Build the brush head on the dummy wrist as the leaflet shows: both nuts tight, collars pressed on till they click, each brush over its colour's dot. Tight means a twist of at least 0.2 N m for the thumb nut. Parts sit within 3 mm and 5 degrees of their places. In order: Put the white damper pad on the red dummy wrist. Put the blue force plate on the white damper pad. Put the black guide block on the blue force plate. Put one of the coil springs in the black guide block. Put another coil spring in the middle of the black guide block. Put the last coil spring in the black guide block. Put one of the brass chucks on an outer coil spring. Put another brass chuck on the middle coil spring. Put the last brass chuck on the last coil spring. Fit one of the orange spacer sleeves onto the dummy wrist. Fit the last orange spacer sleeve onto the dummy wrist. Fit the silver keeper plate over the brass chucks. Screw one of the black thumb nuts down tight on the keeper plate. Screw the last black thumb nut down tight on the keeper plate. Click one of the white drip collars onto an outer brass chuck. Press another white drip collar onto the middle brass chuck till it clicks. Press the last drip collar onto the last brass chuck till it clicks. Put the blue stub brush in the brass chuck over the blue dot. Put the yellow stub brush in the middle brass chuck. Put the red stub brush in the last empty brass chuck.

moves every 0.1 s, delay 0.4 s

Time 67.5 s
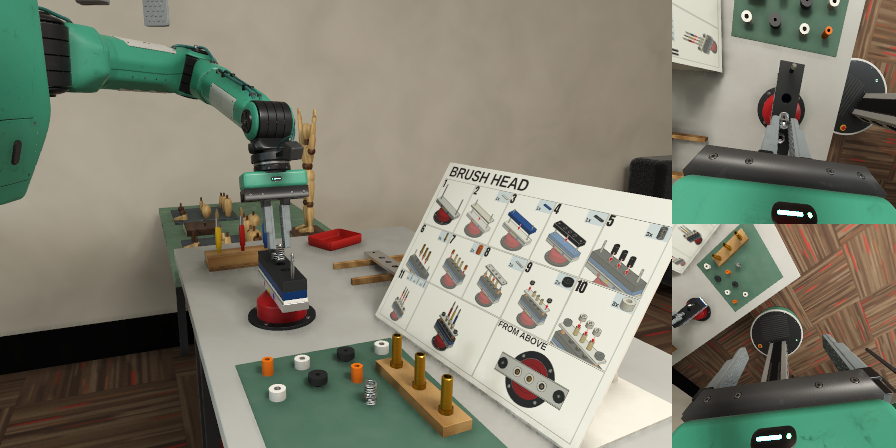C513 R460484360499600500496500400110e455470277 L474565469508597475406498466015e419487557

L498500502
L499500502501500500500
L499501500503500501500
L499501498506500502500e516496494
L500500497509500503500
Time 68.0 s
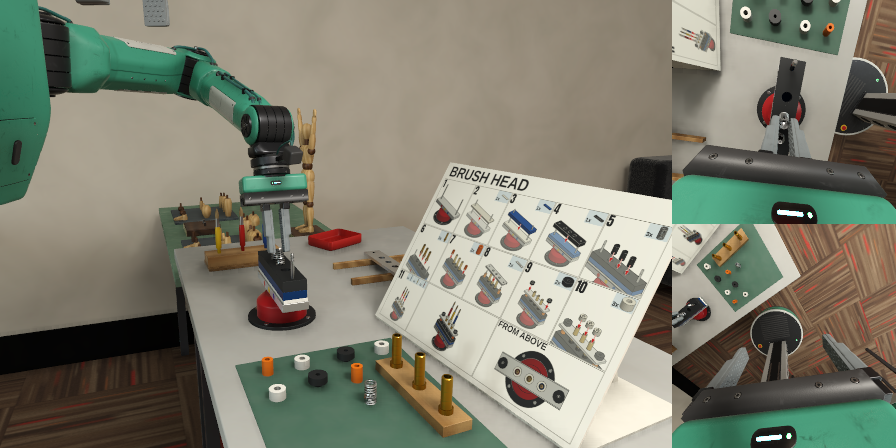C513 R460484360499600500496500400110e455470277 L473566470508597475406499466015e418487557

L500500496511500504500
L500500496511500504500
L500500497507500502500
hold
hold
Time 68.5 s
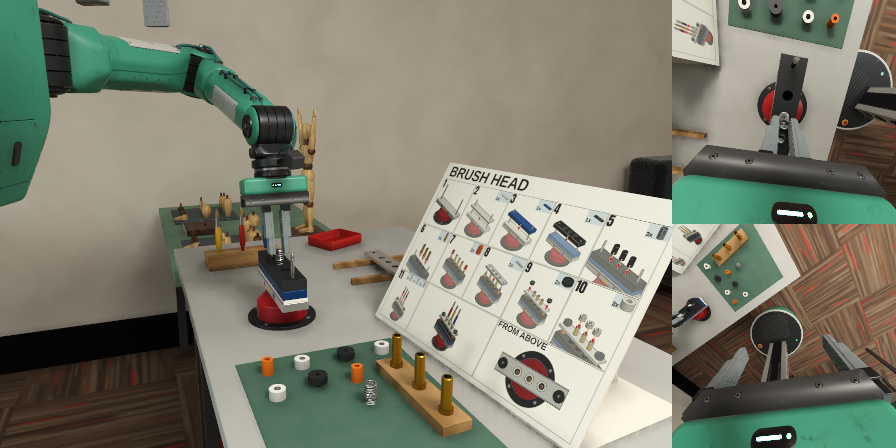C513 R460484360499600500496500400110e455470278 L473567470504599485406499466015e426486554

L499500498502500500500
L499501498504500501500
L500503497505500502500
L500505498503500501500
L499506498
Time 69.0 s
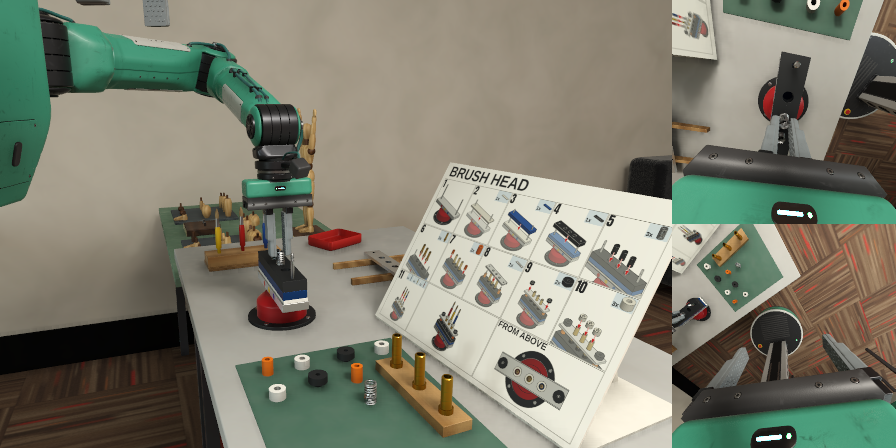C513 R460484360499600500496500400110e455470278 L474567470501600493406499466015e430485551

L499506498500500500500
L499504498
hold
hold
hold
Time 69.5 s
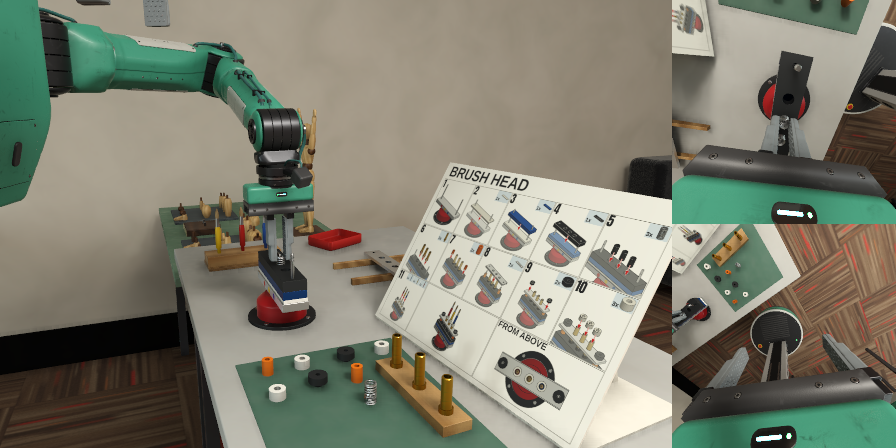C513 R460484360499600500496500400110e455470278 L474570469499600500406499465014e435486548

L499500498499500500515
hold
hold
hold
hold
hold
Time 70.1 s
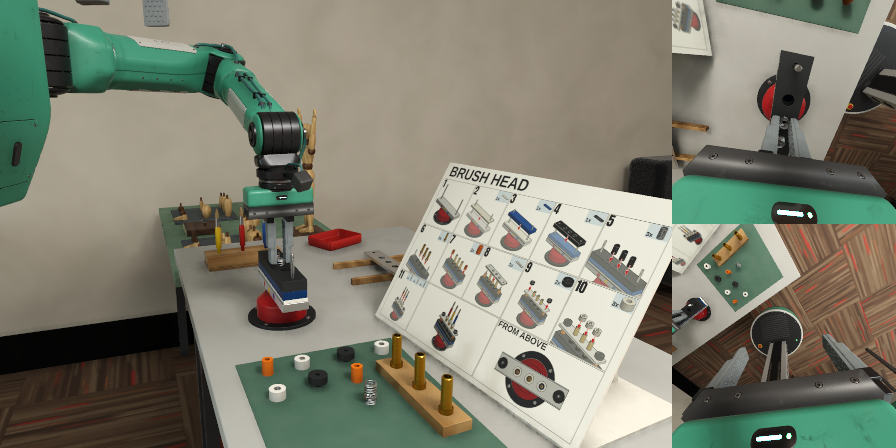C513 R460484360499600500496500400110e455470278 L474571469499600500406498465029e435486548

hold
L500487499
L501474496
L506467484
L512468470
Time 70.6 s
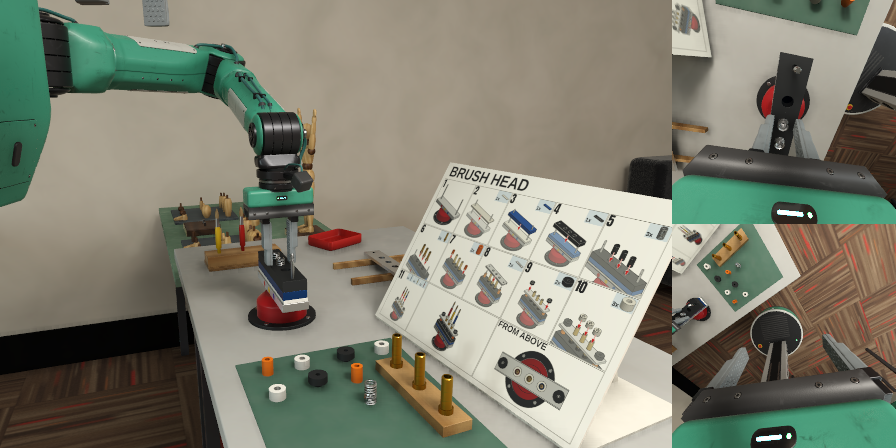C513 R460484360499600500496500400110e455470278 L474571469499600499406498465029e435486548

L519478458e540488469
L523492452
L524503450
L522509450
L521512452
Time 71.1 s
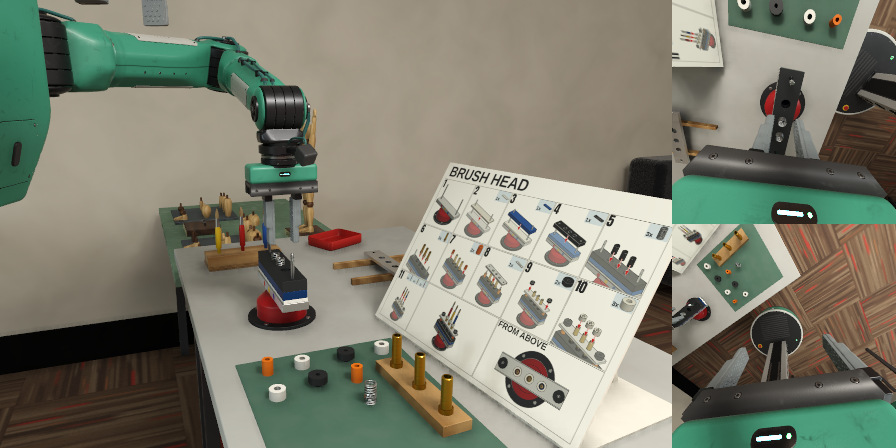C513 R459484360499600500496499400110e455470278 L477559463499600499406499465029e440483545

L522513453e532509453
L522515452e529507452
L522516452
L522518453
L521521455
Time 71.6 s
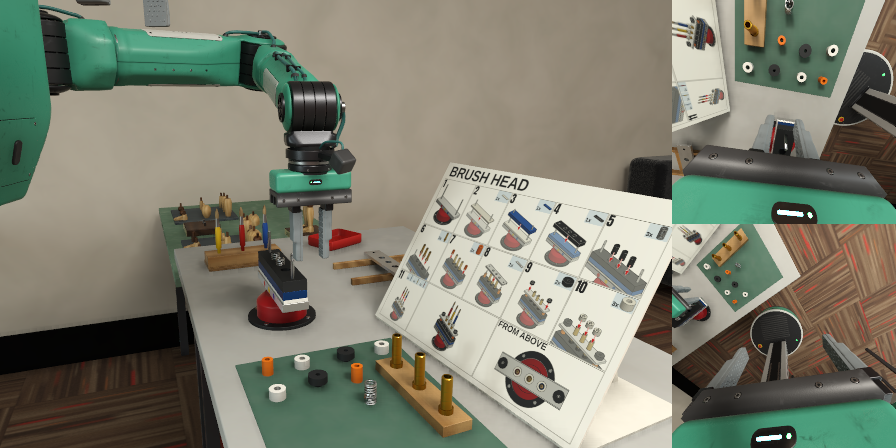C513 R460484360499600500496500400110e455470278 L491561435498600500406498465029e466484518

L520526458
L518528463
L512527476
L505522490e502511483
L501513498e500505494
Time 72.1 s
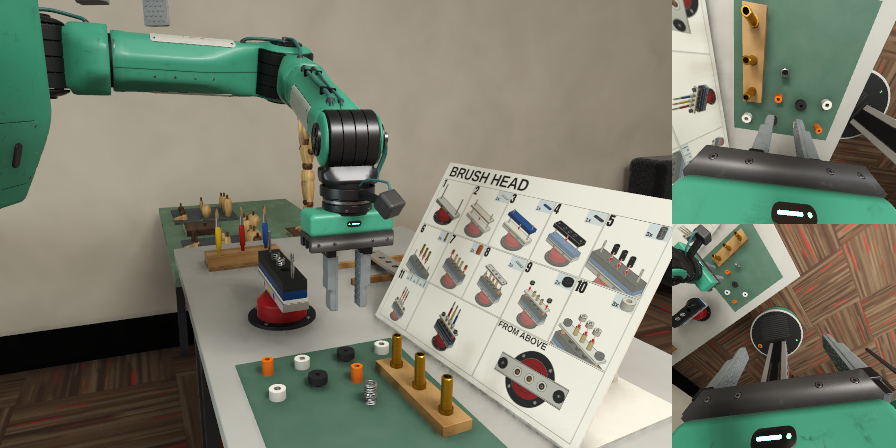C513 R460484360499600500496500400110e455470278 L504571410498600500406498465029e477492492

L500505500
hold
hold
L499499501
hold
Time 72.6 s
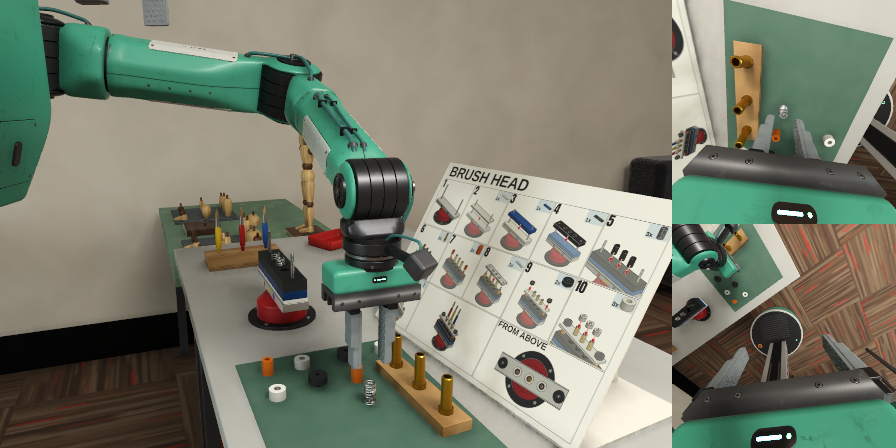C513 R460484360499600500496500400110e455470278 L509582401498600500406499465029e479497483

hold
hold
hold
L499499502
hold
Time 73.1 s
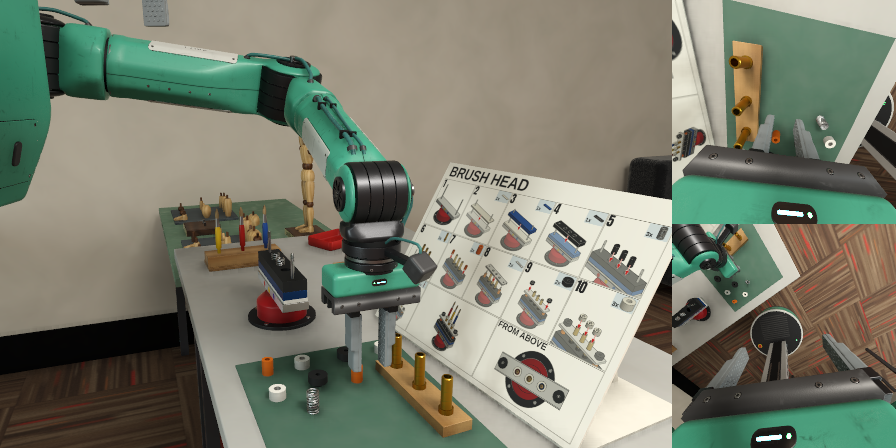C513 R460484360499600500496500400110e455470278 L509583401499600500406499466029e479497483

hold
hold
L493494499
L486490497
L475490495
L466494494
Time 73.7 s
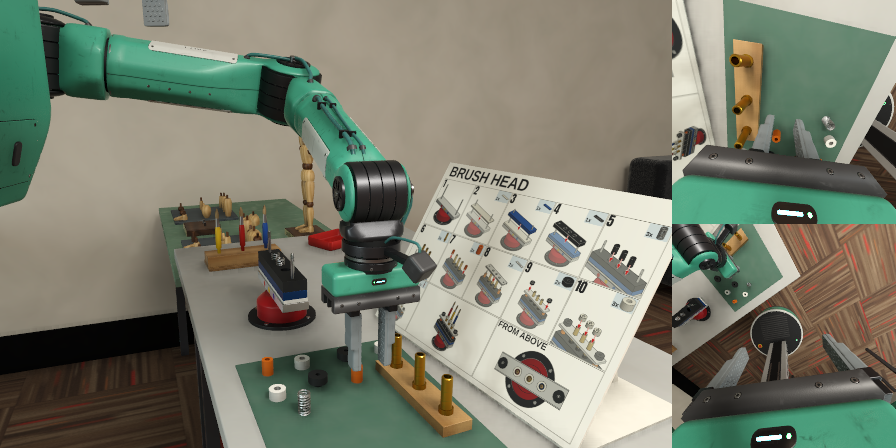C513 R460484360499600500496500400110e455470278 L509583401499600500406499465029e478497484

L463498493
L465502493
L475507494500500500500e501502494
L487509497e500504496
L494506499e500504497
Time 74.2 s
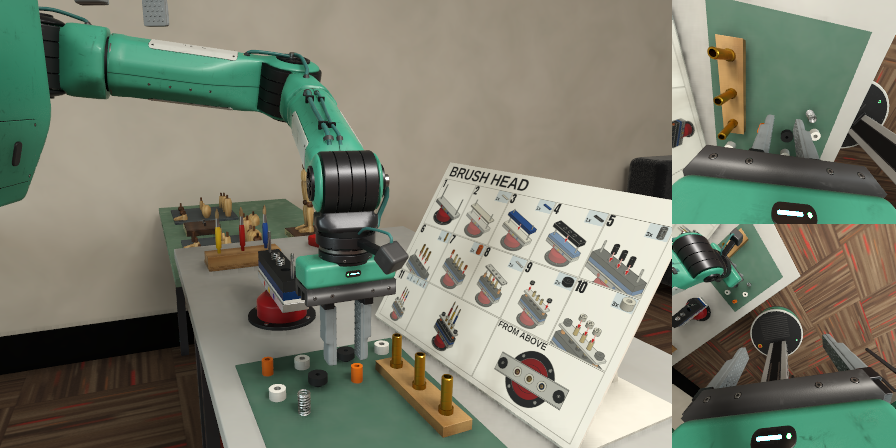C513 R460484360499600500496500400110e455470278 L499579399499600500406499465029e478496485

hold
L499500501
hold
hold
hold
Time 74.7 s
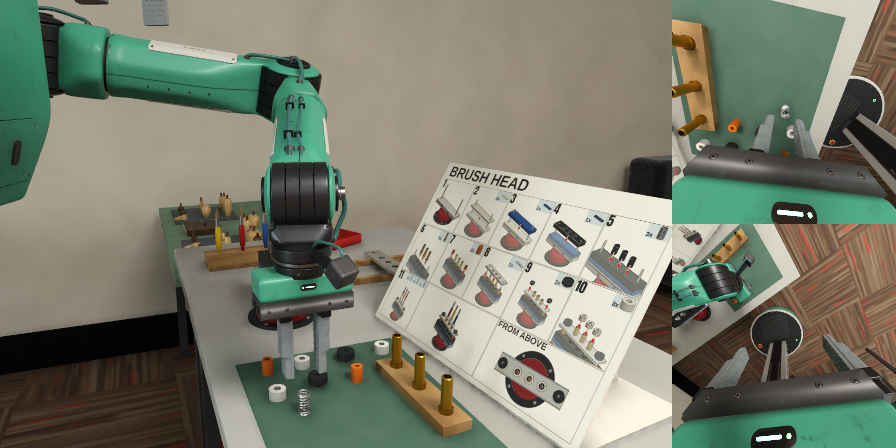C513 R460484360499600500496500400110e455470278 L488583396499600500406499466029e479498483

hold
L499509500
L499517499
L498518500
L499513501
L499507501
hold
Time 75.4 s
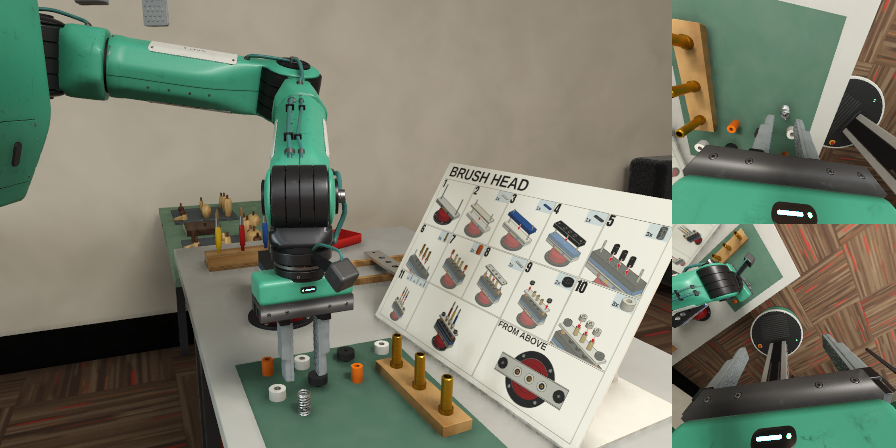C513 R460484360499600500496500400110e455470278 L488584396499600500406499465029e478499483

hold
L499499501500500500471
hold
hold
hold
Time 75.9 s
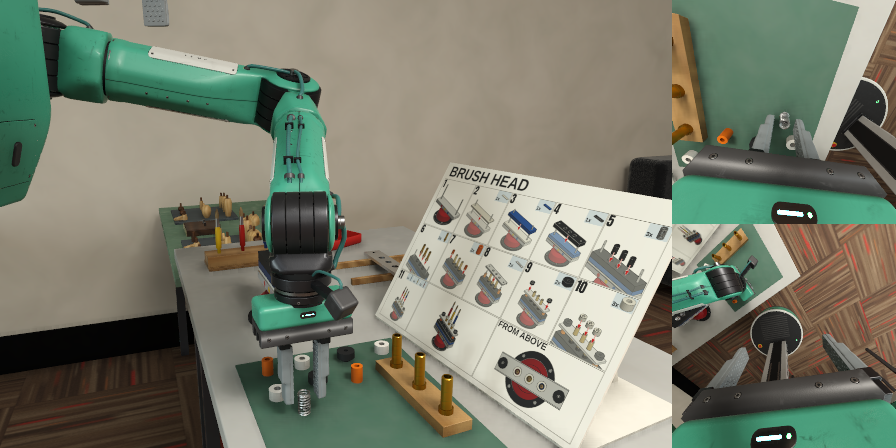C513 R460484360499600500496500400110e455470278 L488590396499600500406499465029e478502482

hold
L499499500
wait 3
L497489503499500499500
L493478508498500499500
L484472518497500499500
L474474528496500499500e493484536
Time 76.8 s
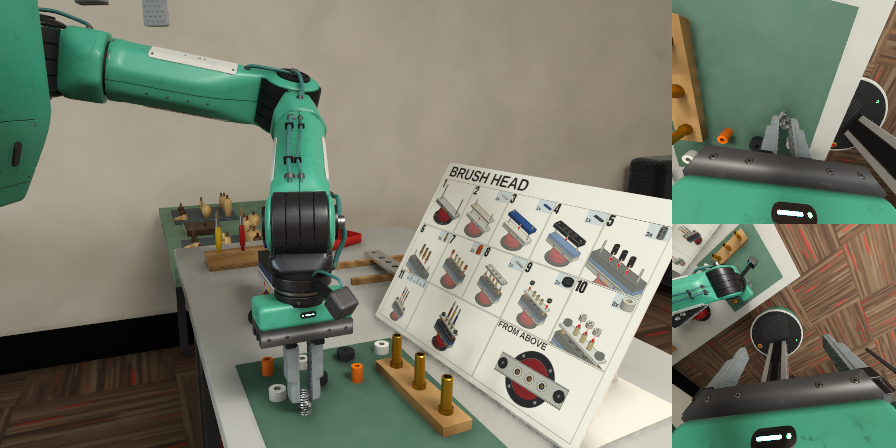C513 R460484360499600500496500400110e455470278 L488590396499600500406499465015e478502482

L468477534496500499500
L467481536496500499500
L469483538496500499500
L473482542496500499500
L480482545496500499500e471487555
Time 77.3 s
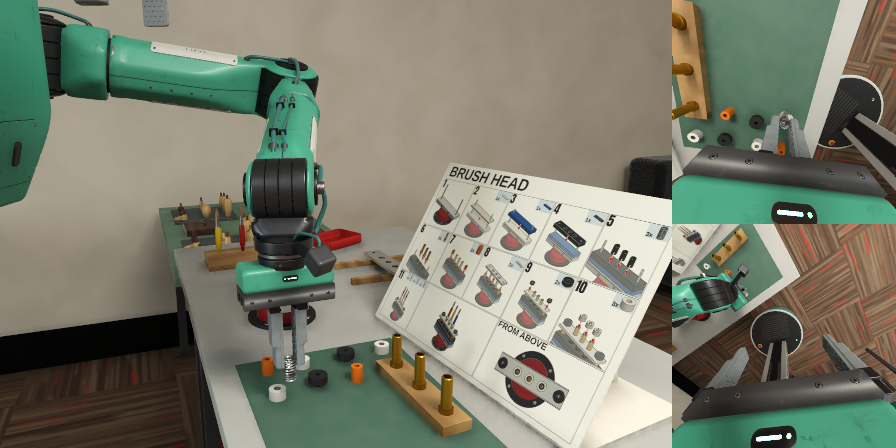C513 R460484360499600500496500400110e455470277 L480579404501600495406499465015e475495498

L488482547496500499500e465486555
L498481549496500499500e459485554
L506482549496500499500
L513483548496500499500
L517485546496500498500
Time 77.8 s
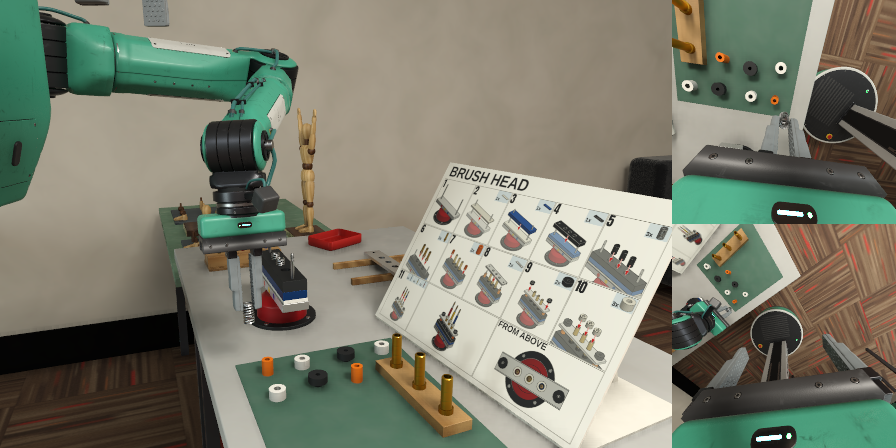C513 R460484360499600500496500400110e455470277 L466570426504599487406499465015e460489525

L519489545496500498500
L518494542496500499500
L513503530498500499500
L507511515499500499500
L502510505
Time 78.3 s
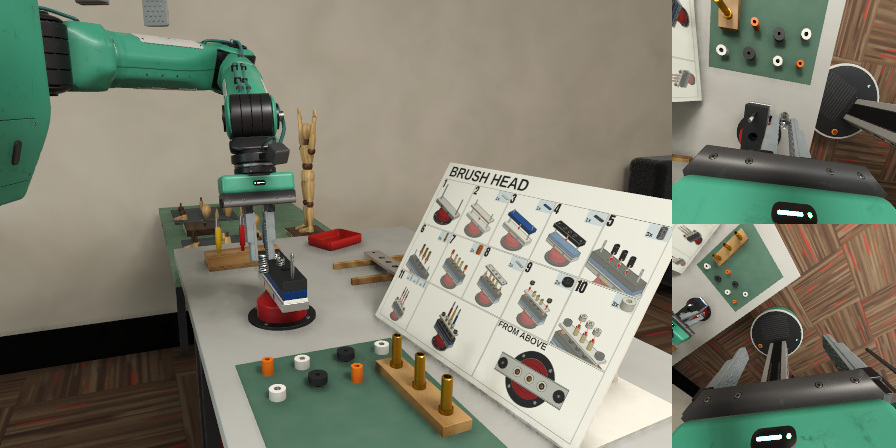C513 R460484360499600500496500400110e455470277 L470561449506598479406499466015e439485546

L500504501
hold
hold
hold
hold
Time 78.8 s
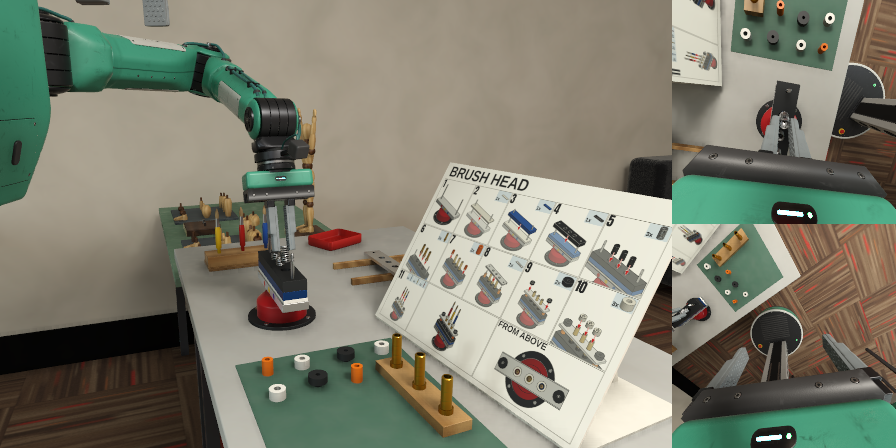C513 R460484360499600500496500400110e455470277 L476563462508597475406499466015e427486553

hold
hold
hold
L500499498
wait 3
L498502500
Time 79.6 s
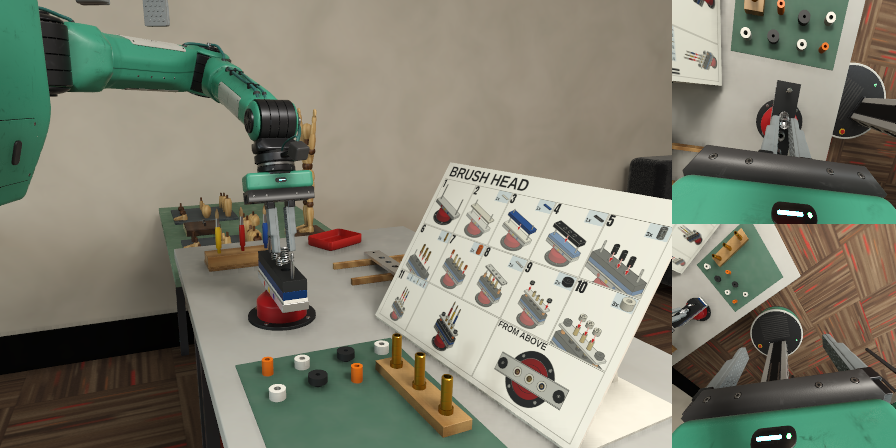C513 R460484360499600500496500400110e455470278 L476564462508597475406499466015e427486553

L499505500
L499505499
L499503499
L499501500
L498501502e500496501
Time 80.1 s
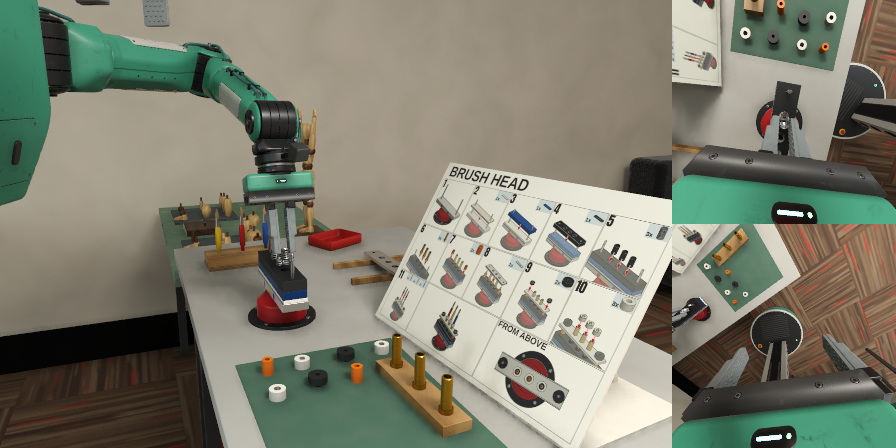C513 R460484360499600500496500400110e455470278 L476565462508597475406499466015e427486553

L498500502e500498500
L498500502e499499501
L498500501501500500500
L499501500502500501500
L499501499506500502500
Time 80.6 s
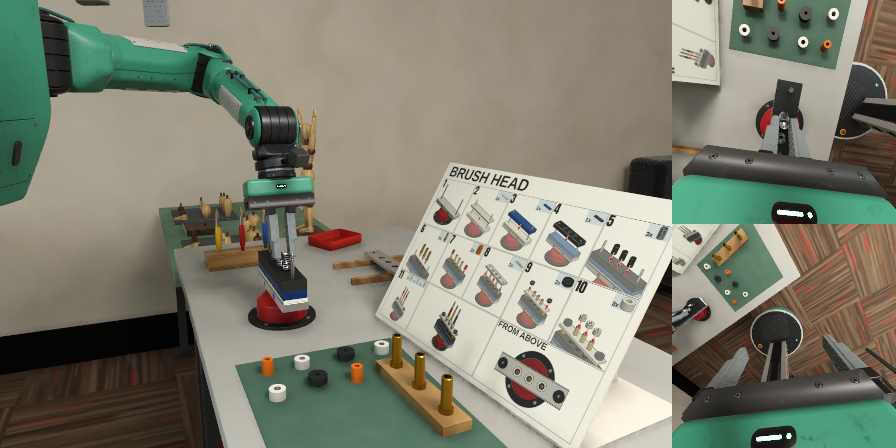C513 R460484360499600500496500400110e455470278 L476566463508597475406499466015e427486553

L500501498509500503500
L500500496511500504500
L500500496511500503500
L500500497507500502500
hold
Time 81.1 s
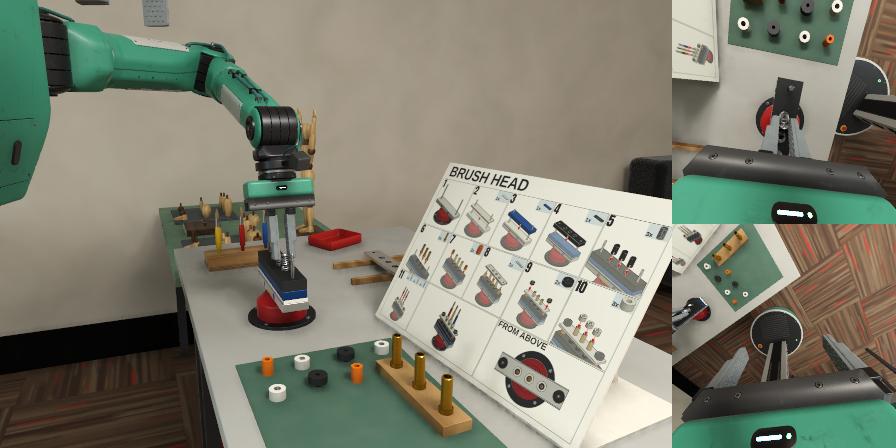C513 R460484360499600500496500400110e455470278 L476567463505598483406499466015e432485550

hold
L499500499502500500500
L499501498504500501500
L500503498505500502500
L500505498504500501500
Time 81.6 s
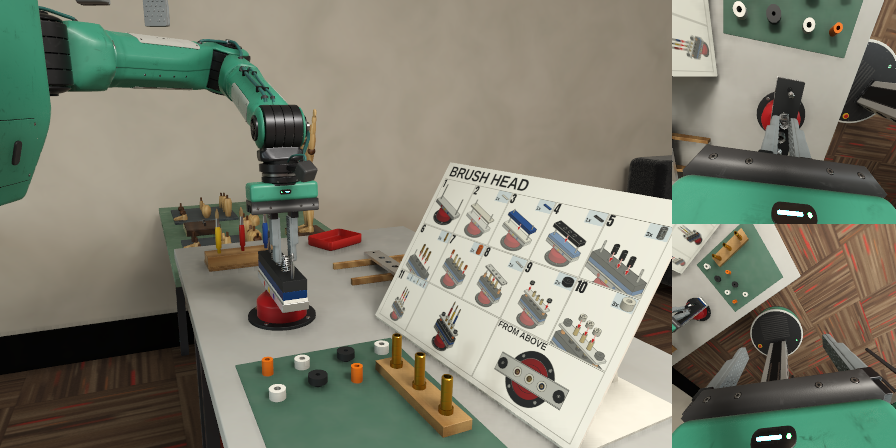C513 R460484360499600500496500400110e455470278 L477568462501600493406499465014e438485546

L499506498
L499506498
hold
hold
hold
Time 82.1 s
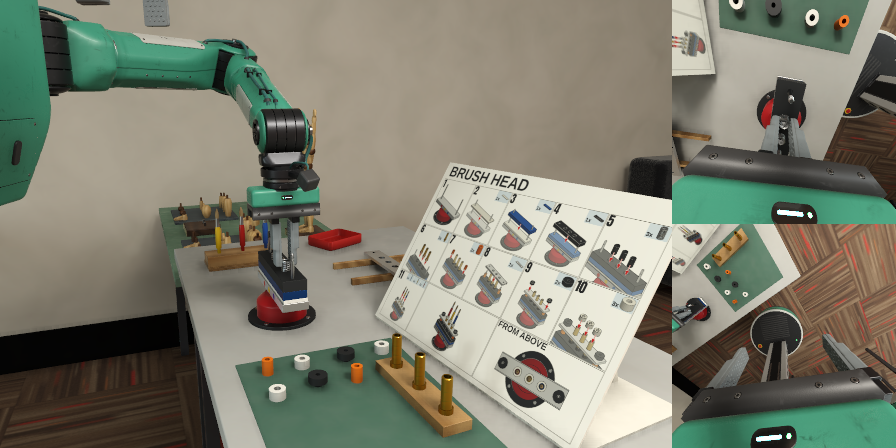C513 R460484360499600500496500400110e455470278 L477570462499600500406499466014e443485543

L500500499499500500515
hold
L499499499
hold
hold
